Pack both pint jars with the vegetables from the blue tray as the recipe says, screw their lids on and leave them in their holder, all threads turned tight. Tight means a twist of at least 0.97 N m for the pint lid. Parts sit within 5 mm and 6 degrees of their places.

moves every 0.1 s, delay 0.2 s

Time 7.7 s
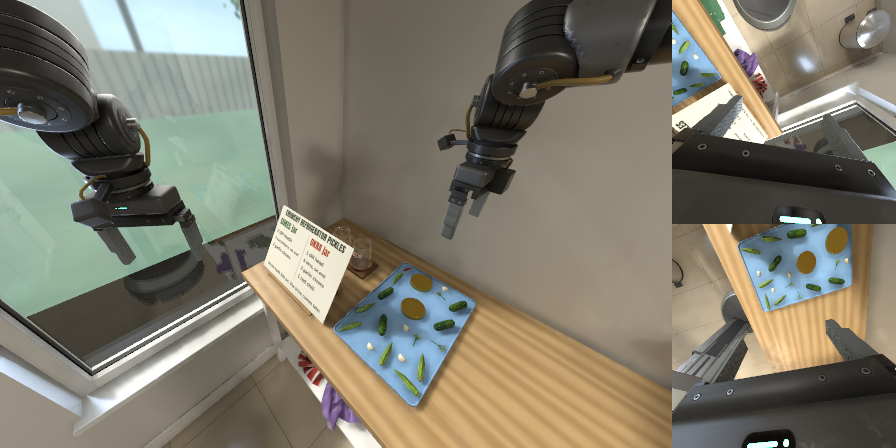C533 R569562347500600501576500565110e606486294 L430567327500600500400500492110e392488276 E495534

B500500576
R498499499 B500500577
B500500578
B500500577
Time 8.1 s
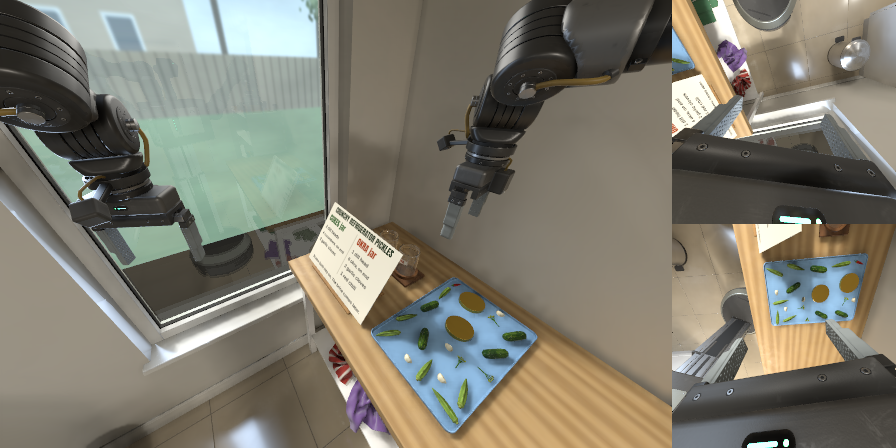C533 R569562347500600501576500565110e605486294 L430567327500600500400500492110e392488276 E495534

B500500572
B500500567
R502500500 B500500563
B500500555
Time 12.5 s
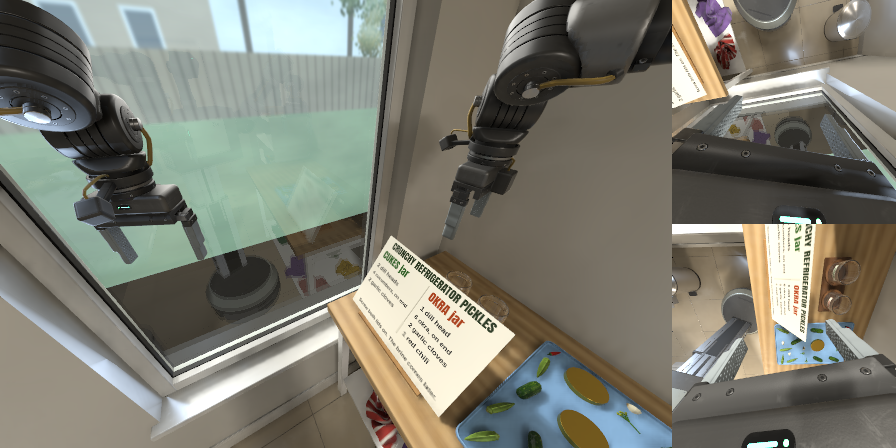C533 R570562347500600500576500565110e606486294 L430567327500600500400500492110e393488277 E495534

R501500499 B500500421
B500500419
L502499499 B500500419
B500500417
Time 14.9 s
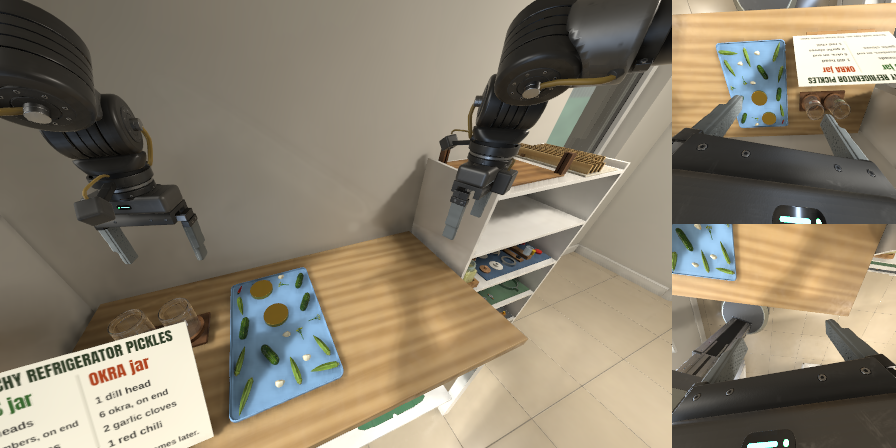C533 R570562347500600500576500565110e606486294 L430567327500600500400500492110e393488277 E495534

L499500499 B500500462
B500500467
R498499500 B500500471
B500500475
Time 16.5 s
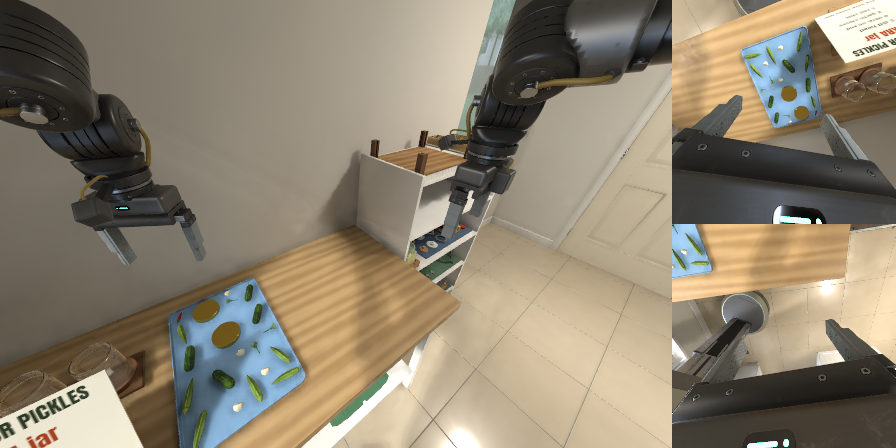C533 R569562347500600500576500565110e606486294 L430567327500600500400500492110e393488276 E495534

E587557
E599564
E590558
E561540
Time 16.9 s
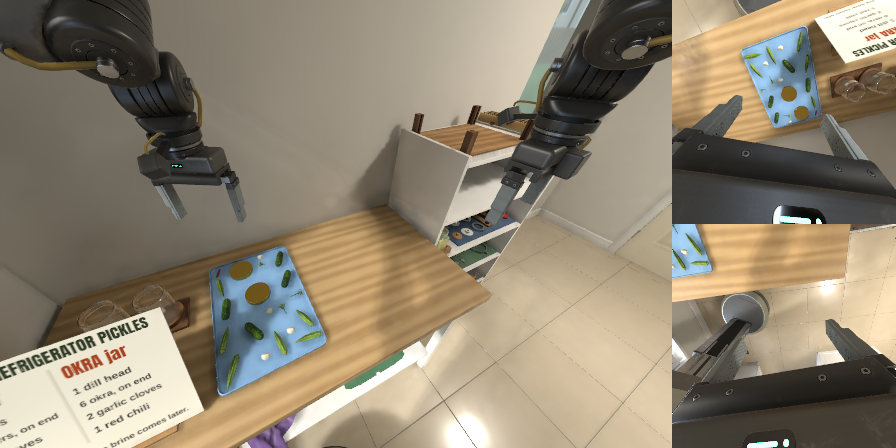C541 R592559333500600500588500548110e617483273 L451564342500600500401500512110e404486300 E507541

hold
hold
hold
hold
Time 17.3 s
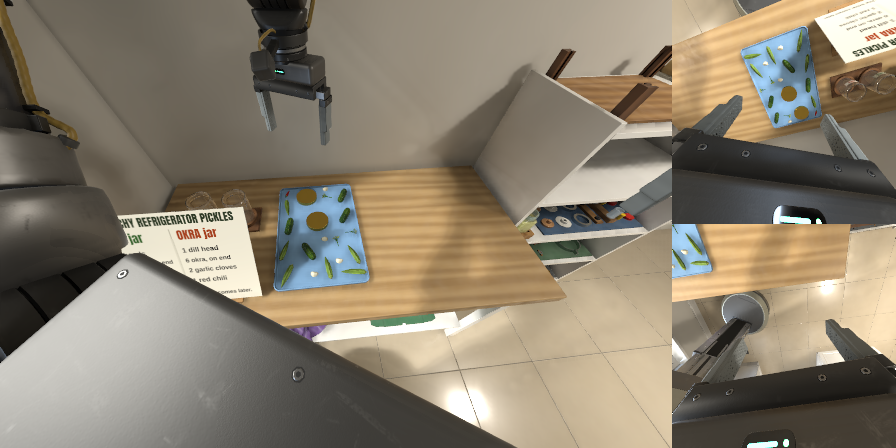C553 R619556304500600500598500519110e624480240 L488561356500600500409500542110e430483331 E525553

hold
hold
R491511508505498501500 L487504509500504500500
R482524517511497502500e525521498 L472508519500509500500
R474535524517496503500e535533499 L457512529500513500500
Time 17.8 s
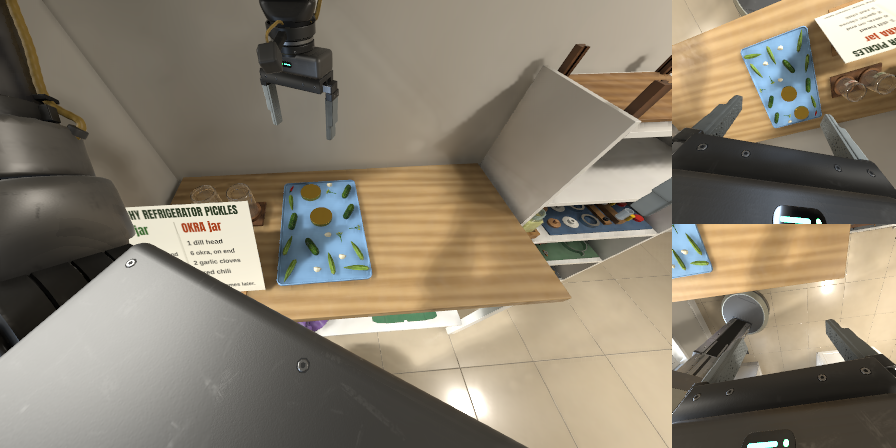C553 R619556303500600501598500517110e624480238 L490561357500600500410500544110e432482332 E526553

R470539529520495504500 L450514534500516500500
R468542531521494506500 L445516537500517500500e472514501
R467543531521494506500 L444516537500518500500e476514501
R467543531522495507500 L444518536501518501500e478515502
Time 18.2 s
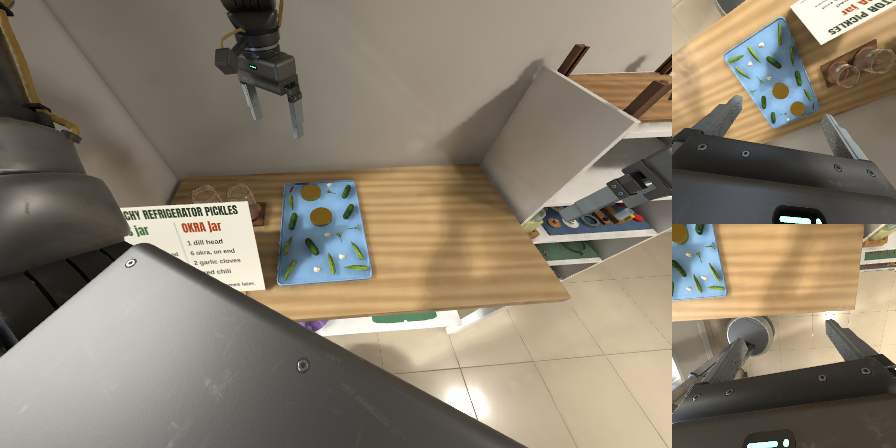C553 R607573314494596527597499525110e638494240 L469567371500600499423501563110e419488333 E526553

R466543531522495507500 L444521534501518501500e477521506
R467543530521495508500 L444526530501518501500e474529509
R467544531521494508500 L445531525501518500500e471534509
R468543531521494508500 L447536519500517500500e471535506
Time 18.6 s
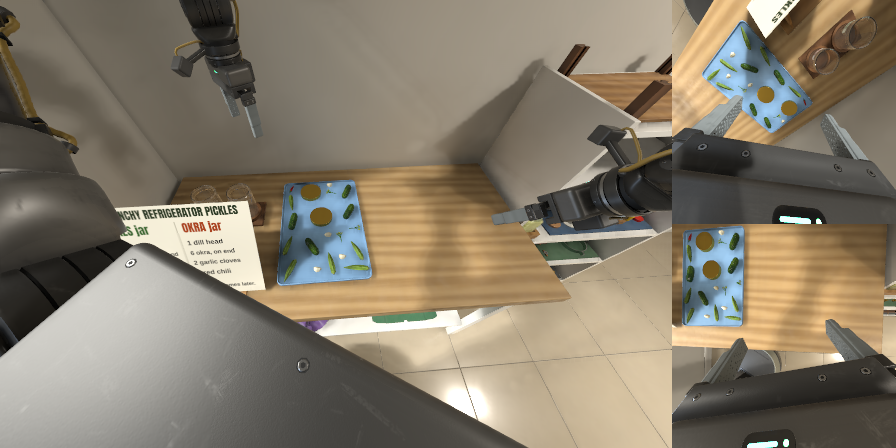C553 R595588326484585550595499531110e643506245 L449574383500600499439501579110e412494335 E526553

R468543530521494508500 L450539513500516501500e473535504
R468543529521495509500 L453541508501515501500e473535501
R470543529521495509500 L455543506501515501500e473536499
R470542529520495509500 L455544504501516500500e476534498
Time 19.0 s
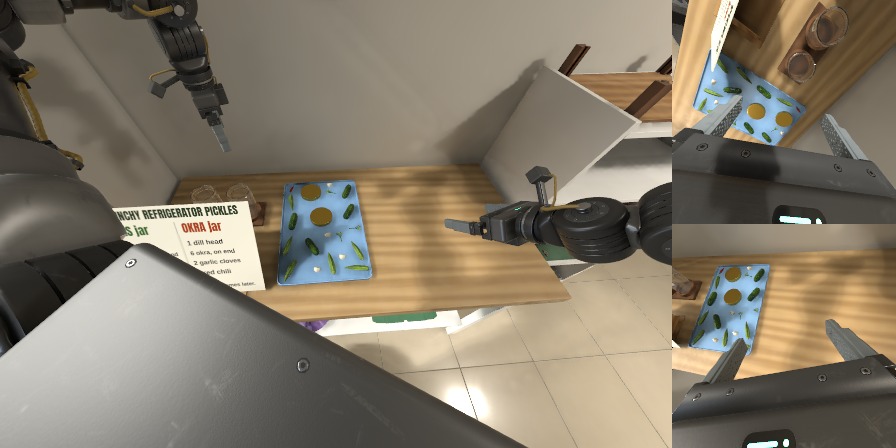C553 R582606338471566569592500539110e649530254 L428589390500600499459501591110e401508337 E526553

R470542529520495509500 L455545504501516500500e479532497
R470542529520495510500 L455545504501515500500e481534497
R470542529520495510500 L455544505500515501500e484537498
R470542528519495510500 L455543504500515501500e487539499
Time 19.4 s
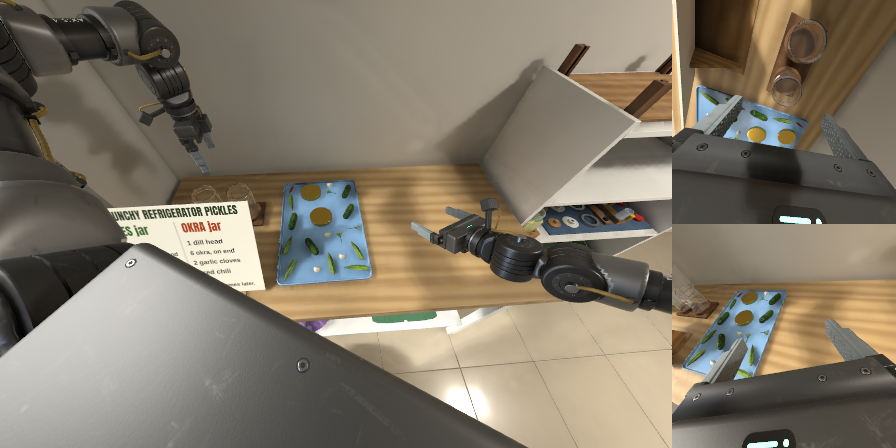C553 R568625352457537582589501546110e644571261 L407610392501600500484500599110e389526336 E526553

R471540527518495510500 L458542504500514500500e490534498
R477532521515496508500 L466534503501511500500e494524499
R483522514511498506500 L476523502501508501500e497517500
R491511507506499503500 L488511500
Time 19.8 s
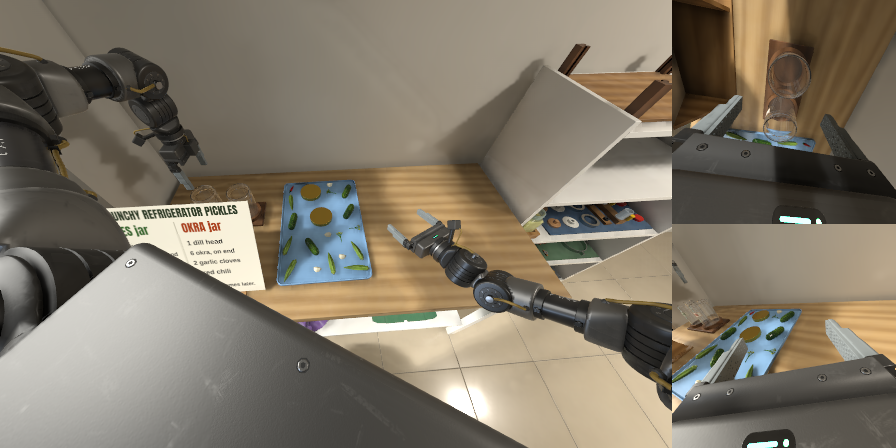C553 R558640362448514584585501552110e632592265 L392625394501600499501501600110e385537336 E526553

hold
L501498500
hold
hold
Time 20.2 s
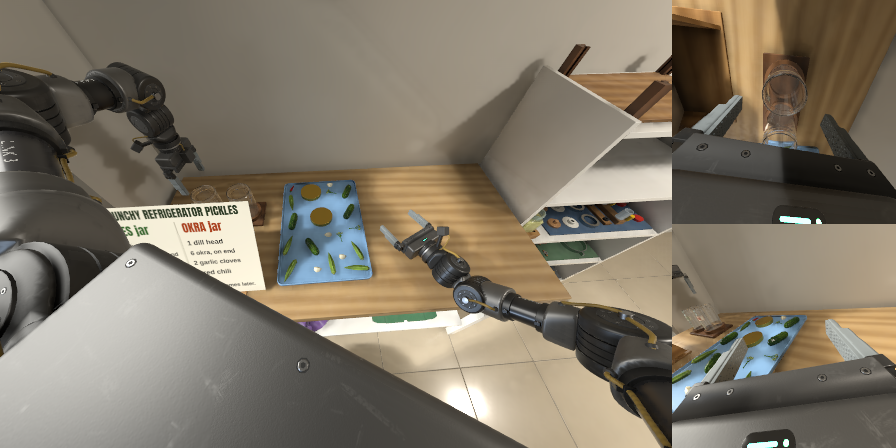C553 R554644365447505584585500553110e622602267 L387630394500600500507500600110e385542336 E526553

hold
L500512501500501499500
R500501500 L500523501
L500530501e503518505
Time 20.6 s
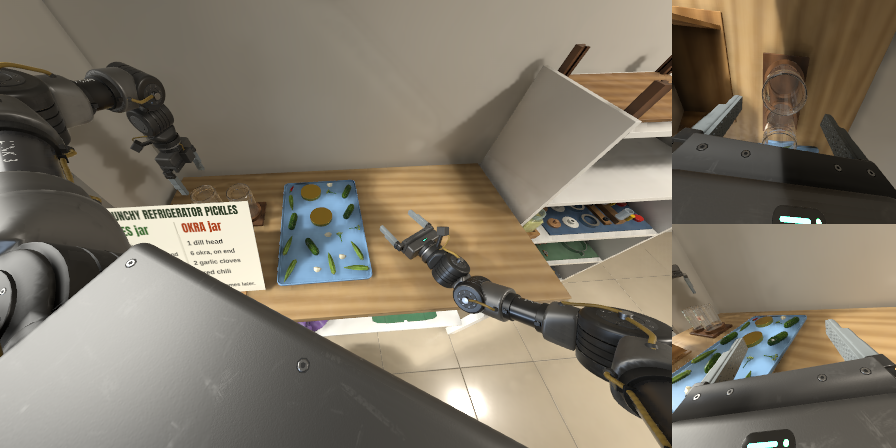C553 R554644365447505584585500553110e622602267 L387630394500600500507500600110e385541336 E526553

L500529502e502520505
L499528500
L500525500
L500521499
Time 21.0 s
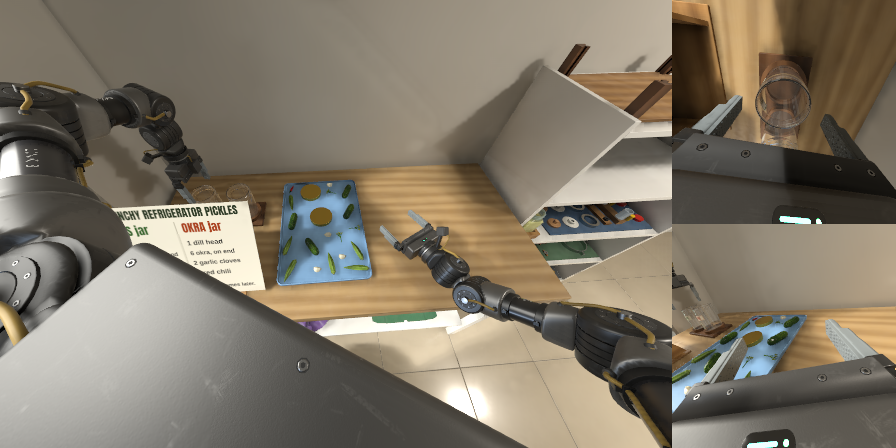C553 R554644365447505584585500553110e622602267 L387642395500600500507500600110e386548338 E526553

L500517499500500500460
L501510500
L501504500
hold
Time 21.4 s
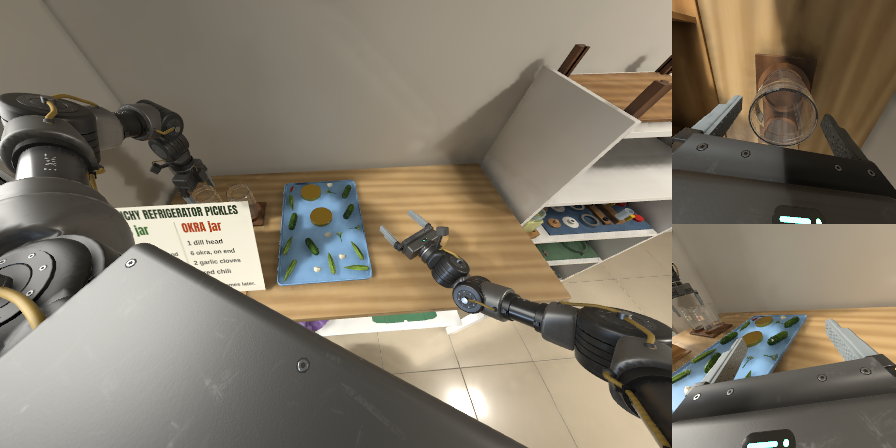C553 R554644365447505584585500553110e622602267 L387650395500600500507500600106e388552340 E526553

hold
hold
L500497500
L500487500
L500474500
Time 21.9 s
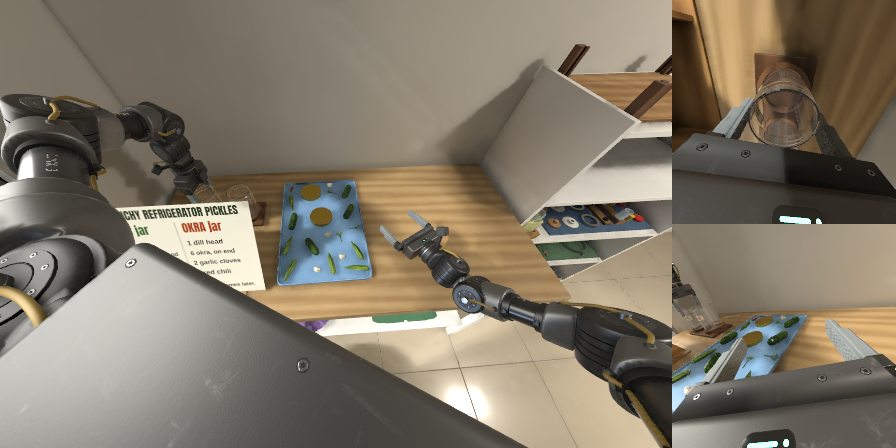C553 R554644365447505584585500553110e622602267 L387651395501600500507500600082e388553340 E526553

L500460500
L500449499
L501444499
L504443500
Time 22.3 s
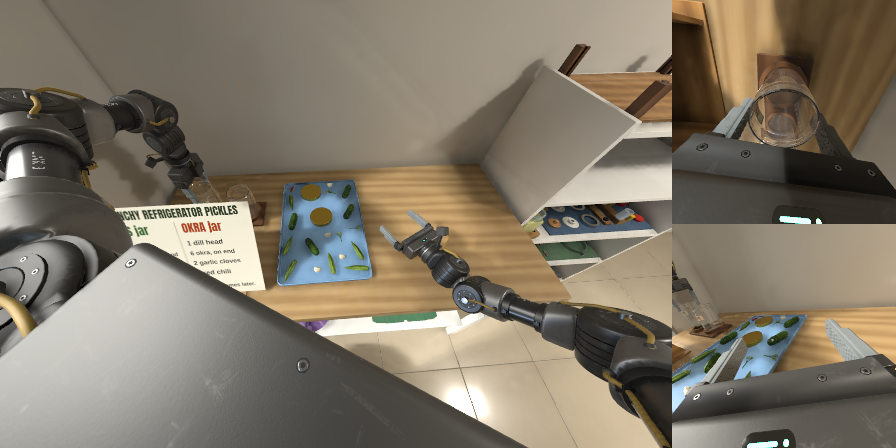C553 R554644365447505584585500553110e622602267 L387642395500600500507500600082e386549338 E526553

L520453503
L538465506e511479507
L554479509e519479513
L563489510e525484518
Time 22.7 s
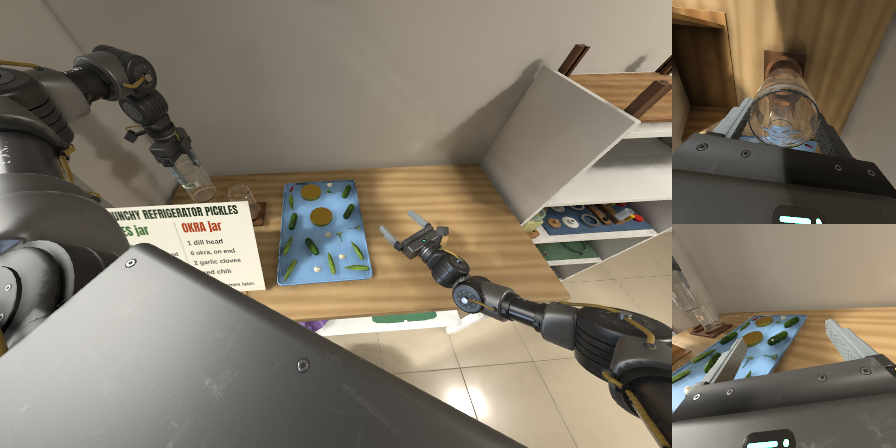C553 R554644365447505584585500553110e622602267 L389620395501600500507500600082e385541336 E526553

L566495510500500500500e529487520
L567496510e533488521
L565496510e536491521
R500499499 L565496510e540492521
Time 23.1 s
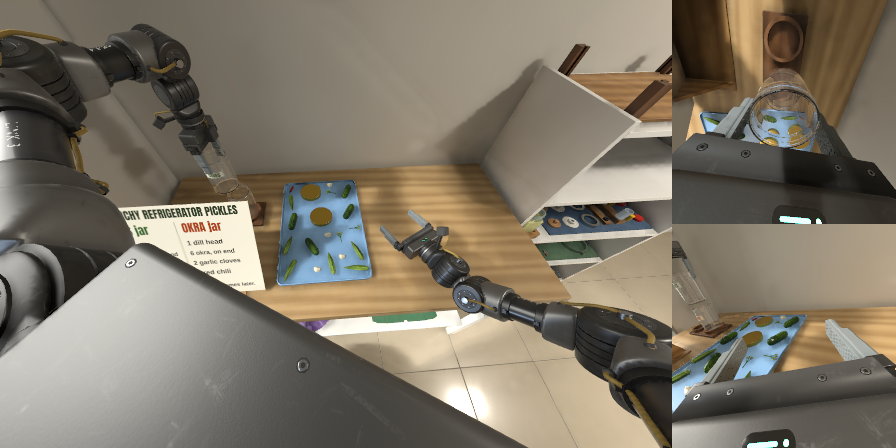C553 R554644365447505584585500553110e622602267 L413615399500600500507500600082e394534343 E526553

L565496510e544489520
L566495509e548489519
L566495506e547493516
L566496501e545496513
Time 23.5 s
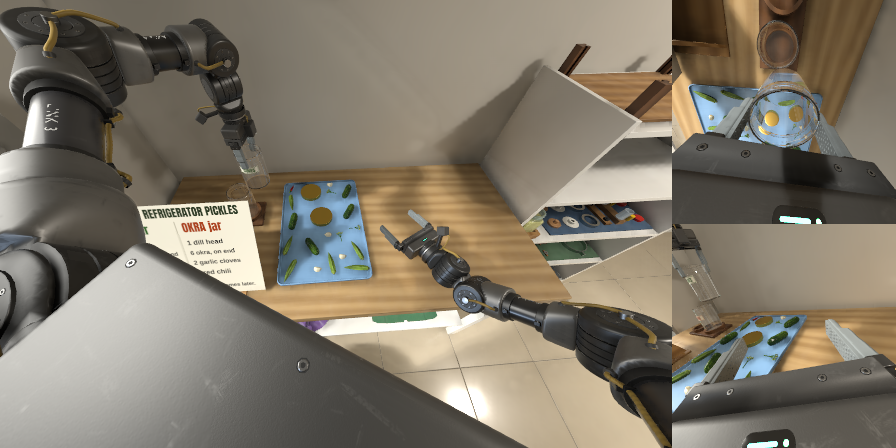C553 R554644365447506584585500553110e622602267 L440614403500600500507500600082e411530352 E526553

L565497495
L564497489
L563497481e538492504
L561497475e537490502
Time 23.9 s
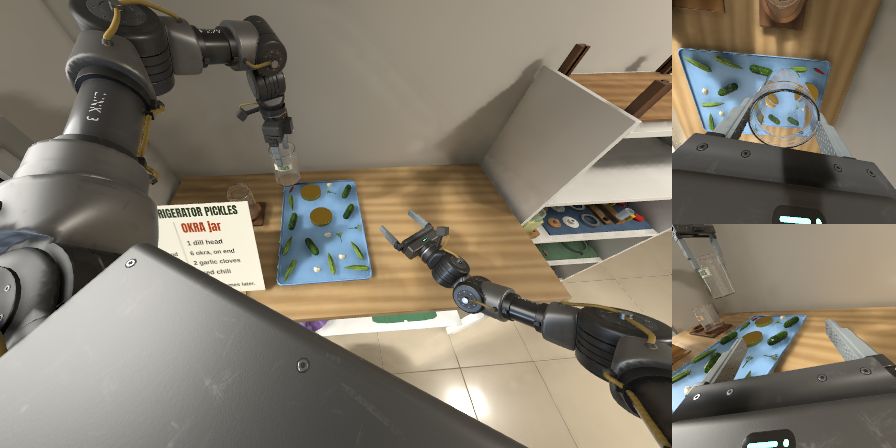C553 R554644365447505584585500553110e622602267 L470612403500600500507500600082e434528358 E526553

L559497471e534494501
L558497469e534496500
L557498468e537495498
L558498467e542491495
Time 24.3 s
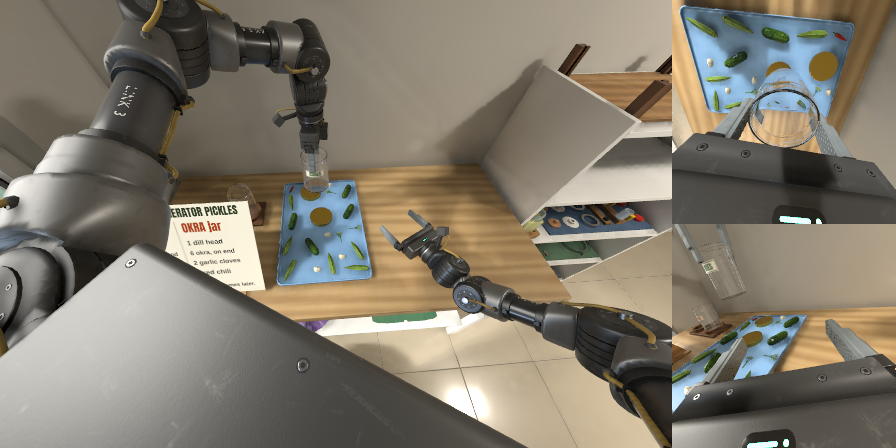C553 R554644365447505584585500553110e622602267 L492612395500600500507500600082e445526359 E526553

L557498468e544494494
L558498468e546497492
L557498468e547500490
L558498467e549501487
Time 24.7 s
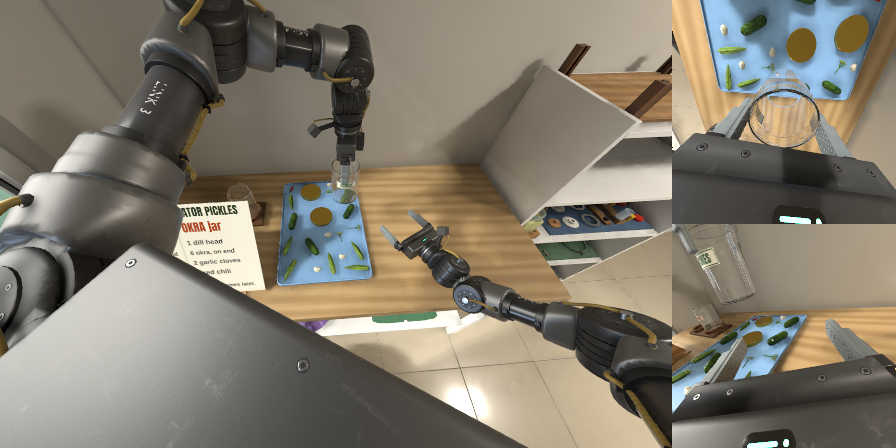C553 R554644365447505584585500553110e622602267 L519611380500600500507500600082e467523357 E526553

L557498468e549503484
L556500468e550505481
L550505471e546507480
L542511476
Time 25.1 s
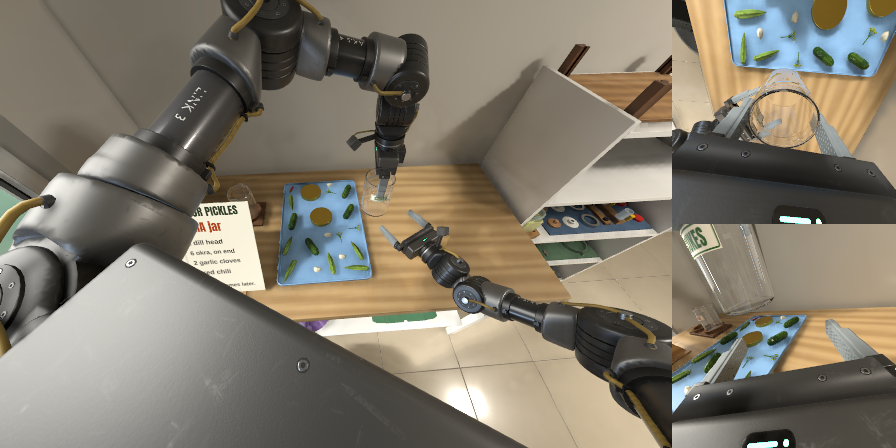C553 R554644365447505584585500553110e622602267 L542611367500600500507500600082e488524350 E526553

L526521486
L511530494
L501535499
L499535501
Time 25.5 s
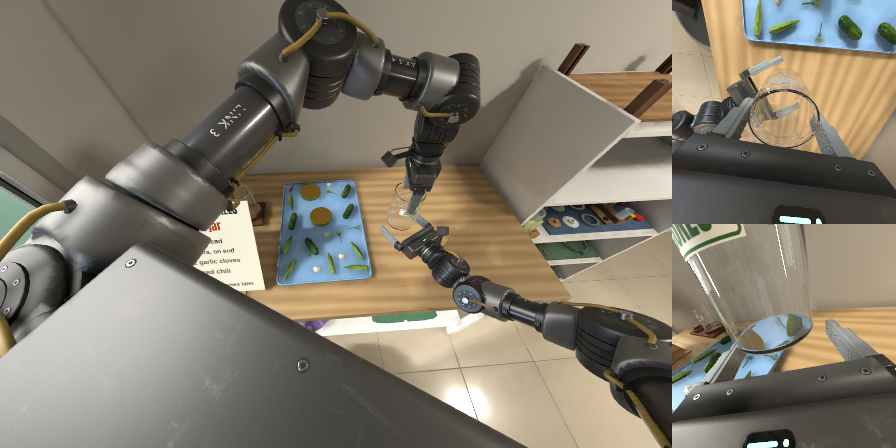C553 R554644365447505584585500553110e622602268 L557616359500600500507500600082e499529345 E526553

L500532500
R500500499500500501460 L501526499
L500515499
hold
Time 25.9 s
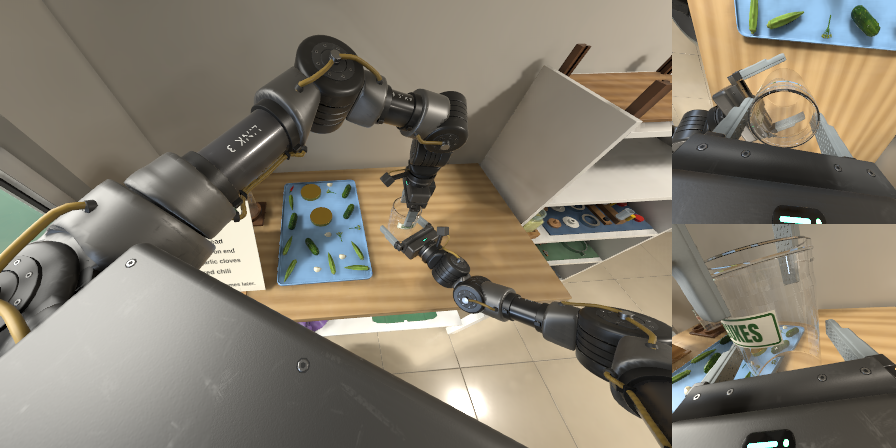C553 R554644365447506584585500553110e622602267 L558630359500600500507500600082e502539346 E526553

hold
hold
L499499499
hold
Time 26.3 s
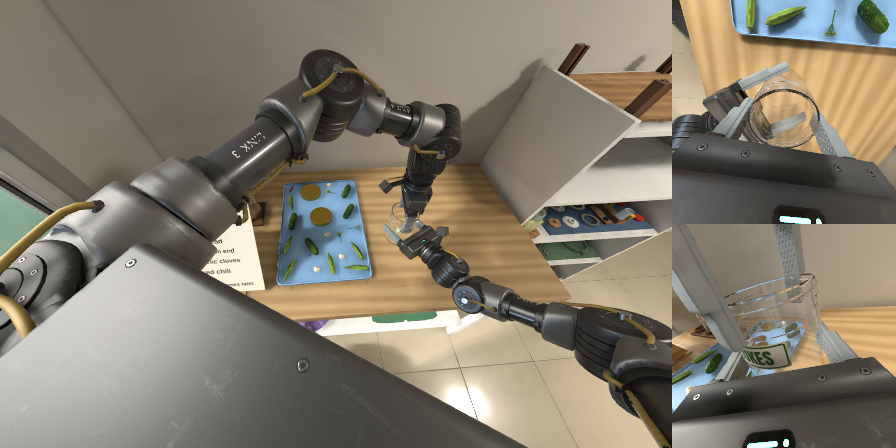C553 R554644365447505584584501554083e622602267 L558635359501600500507500600082e502542346 E526553

hold
hold
hold
R501499501500501499500 L499500500500500501527
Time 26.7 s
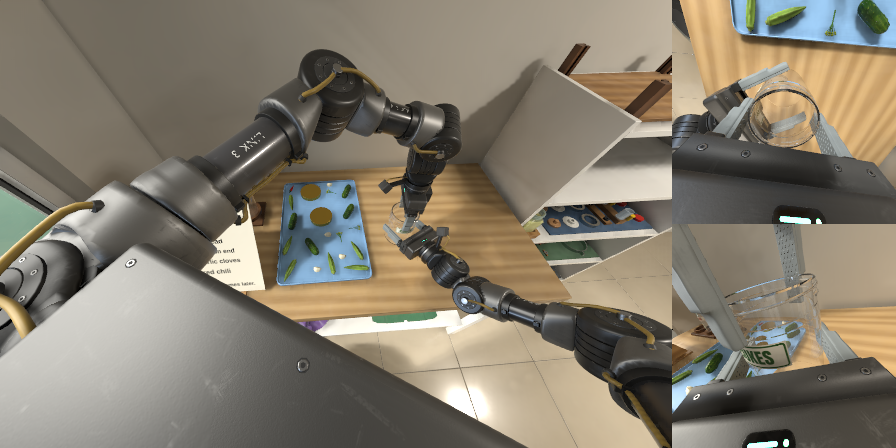C553 R554644365446505584584501554083e622602267 L558635359501600500507500600082e501542346 E526553

R502498501 L499499501501499501500
L499486501
L496471502
R499499499500500499500 L482466508504500497500
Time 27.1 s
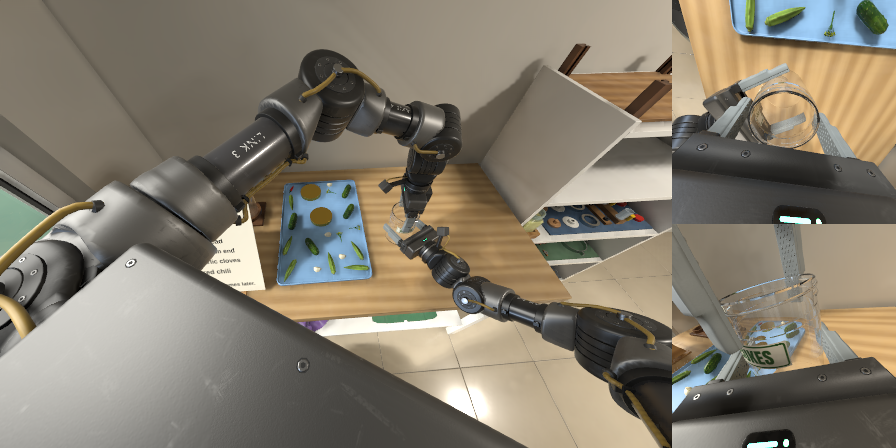C553 R555644365447505585585500553083e622602267 L557634359500600500507500600096e502542346 E526553

R499499500500500498500 L465473516507500494500
R502500501501500493500 L450490526509499493500
R505501502502499487500 L445510530507498493460
R507502502502499486500 L454533528503498497460e454519518
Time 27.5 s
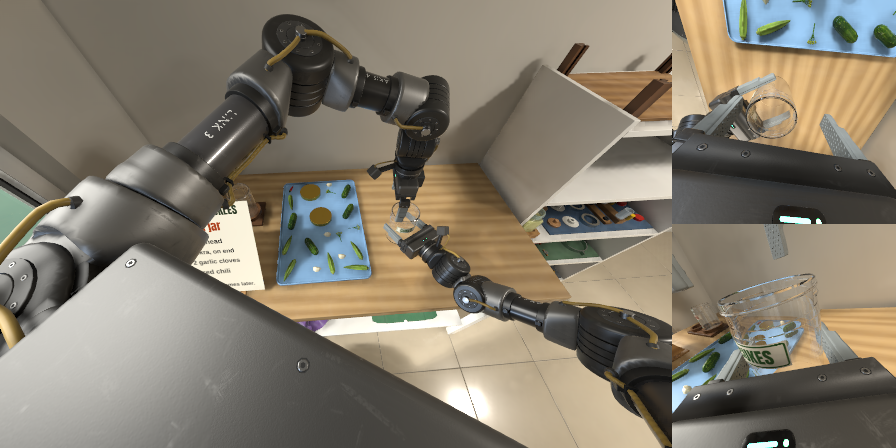C553 R555644365447506585585498553083e622602268 L548622364505600508506492599109e490533352 E526553

R508501502501499488500 L465551524498497501460e479531510
L476562521494494505460e500539504
R504499500501499498500 L483564519493491506460
L490561514493489505472
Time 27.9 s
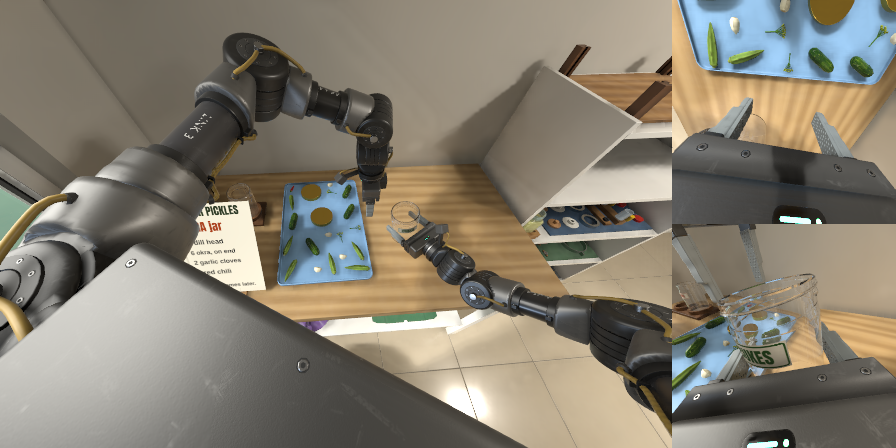C553 R558645366448514584582482554083e625597269 L531638375508599510502490599076e472540359 E526553

R499500500500500500500 L495556509494489504500
L500545504496493502500
L501533500499497501500
L501518499
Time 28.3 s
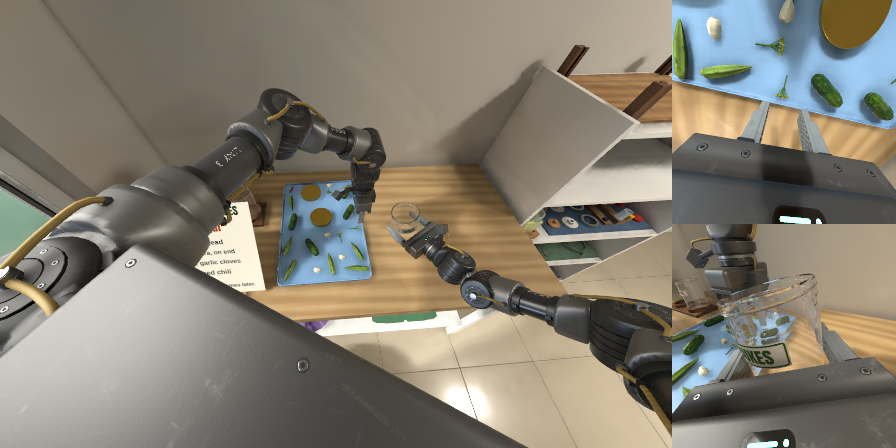C553 R558646366448514584582481554083e625597269 L527663381500600500488500599041e479559357 E526553

hold
R500499499
hold
hold
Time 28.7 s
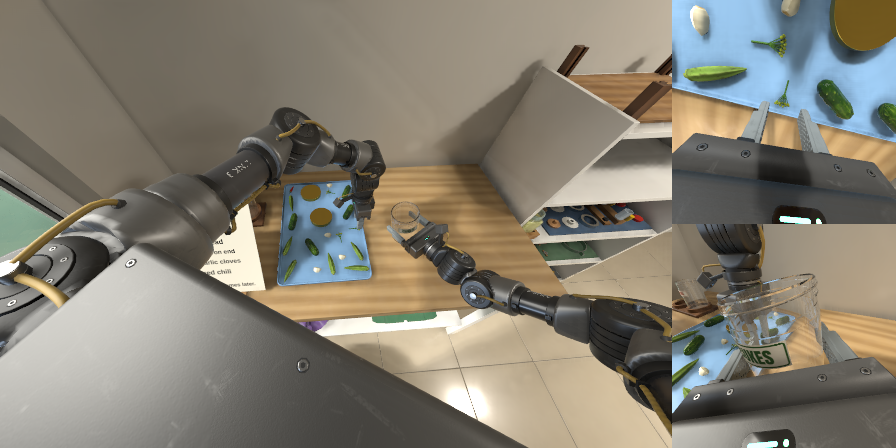C553 R558646366448514584582481554083e624597269 L527670381499600500487500599041e482567355 E526553

hold
hold
R500498499 L501499500
hold
hold
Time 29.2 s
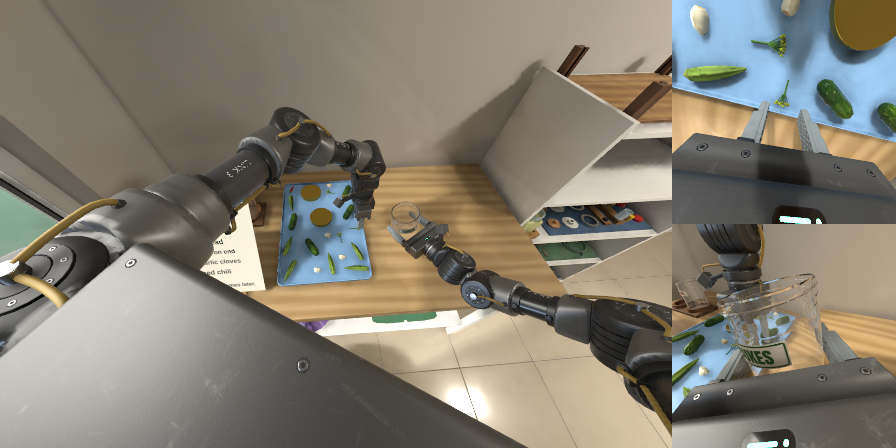C553 R558646366448514584582481554083e625597269 L527669381500600500487500599041e482566355 E526553

hold
L500510499500501500500
L500519498500502499500
L500523498
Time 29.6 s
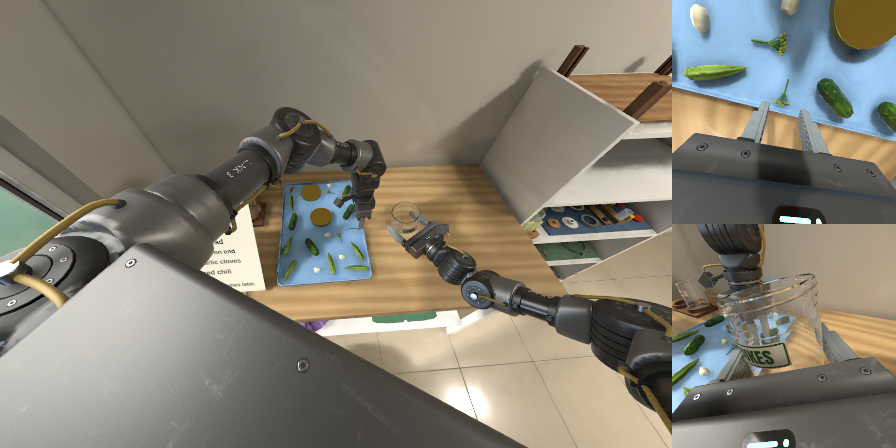C553 R558645366448514584582481554083e625597269 L527669381500600500487500599041e482566355 E526553

L500519500
L500513499
L501506499500500500478
hold
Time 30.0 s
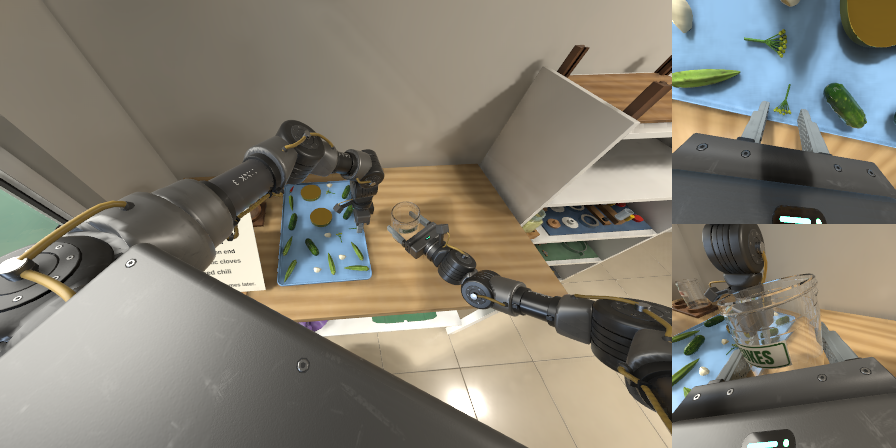C553 R558645365448514584582481554083e625597269 L527677380500600500488500599041e484573352 E526553

hold
L499500500
hold
hold
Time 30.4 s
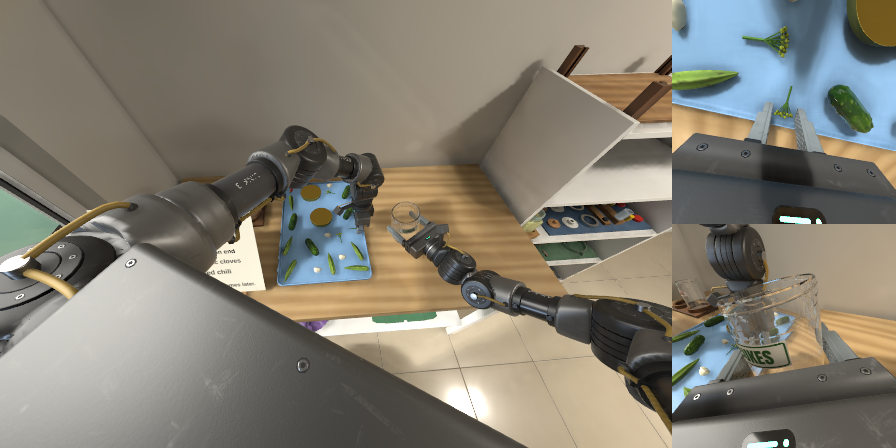C553 R558645366448514584582481554083e625597269 L528679380500600500489500599025e485574352 E526553

L500497500
L500483500
L501466499e490471511
L503451497500502499500e488459514
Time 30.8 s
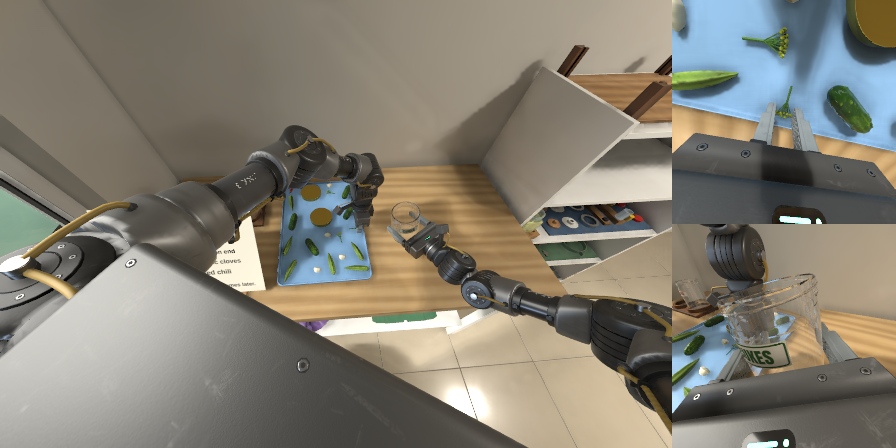C553 R558645366448514584582481554083e625597269 L528679380500600500488500599023e485574352 E526553

L506443494500504498500
L513437489501507497500
L519435485502509495500
L524436482502510494500
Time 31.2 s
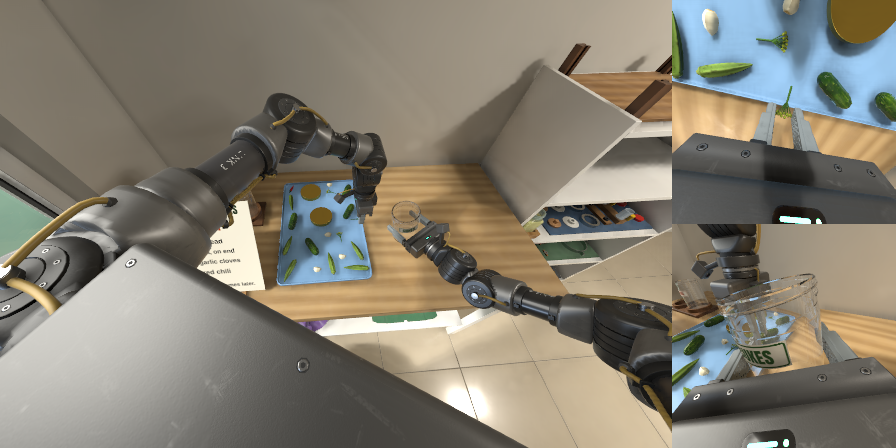C553 R558645365448514584582481554083e625596269 L529660379502600501491499600023e480558357 E526553

L528437480502511494500
L532443476502513494500e504462495
L538449472502514494500e511467492
L542463468501514494500e521476489
